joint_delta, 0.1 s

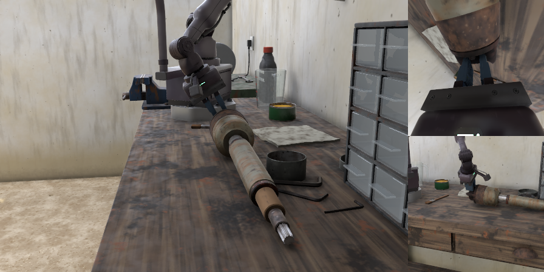R joints 38 61 -46 97 73 75 -56, 217 -354 976, 39 31 -87, -78 -39 -49, 17. Camera 626 -1290 1169, -42 87 -25, 90 43 -2

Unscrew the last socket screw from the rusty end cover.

R629536587456556626433507
